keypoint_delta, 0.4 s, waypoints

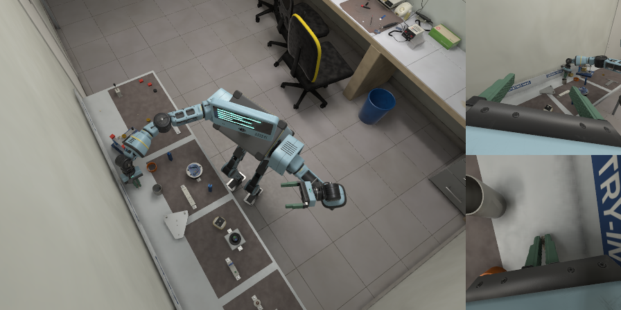R -492 1655 636, 18 94 -27, -83 0 -55, 9. L 294 1240 439, -100 7 -6, -3 33 94, 110. Base. Camera 2513, 4 89 46, 100 -4 0

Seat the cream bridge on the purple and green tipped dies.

R500478500496500497504500502 L500500500 B500500500
